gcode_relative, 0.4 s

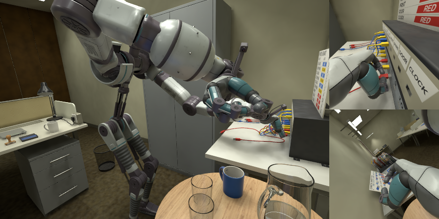R 736 -596 1158, 66 -67 -34, -71 -70 0, 7, tips 24 39 133, 26 78 135, 9 54 93. L 950 114 838, 52 -3 -85, -8 -100 -2, 1, tips 24 -43 133, 27 -72 136, 9 -56 79. Base. Camera 702 -926 1251, -41 88 -24, 91 40 -7

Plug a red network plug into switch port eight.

T1 G91 G1 X0.0 Y0.0 Z0.0 A0.0 B0.0 C0.0 S7.0
T2 G91 G1 X0.0 Y-1.6 Z1.8 A2.3 B0.1 C3.7 S0.0
